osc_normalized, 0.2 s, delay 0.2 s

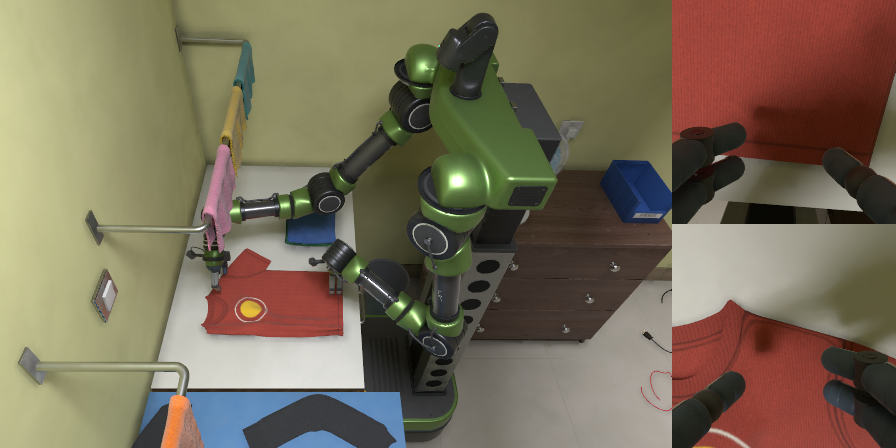R 653 -9 833, 0 0 -100, 0 -100 0, 48, tips 0 -33 145, 12 32 146, -12 32 146. L 283 0 834, 0 0 -100, 0 -100 0, 48, tips 0 33 145, 12 -32 147, -12 -32 147. Base. Camera 355 887 2075, -5 -68 -73, -100 2 5

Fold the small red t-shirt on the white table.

[-0.007, 0.003, -0.052, 0.000, 0.000, 0.000, 0.24, 0.000, 0.000, 0.000, 0.000, 0.000, 0.000, 0.000, 0.000, 0.000, -0.002, 0.001, -0.053, 0.000, 0.000, 0.000, 0.23, 0.000, 0.000, 0.000, 0.000, 0.000, 0.000, 0.000, 0.000, 0.000, 0.000, 0.000, 0.000]
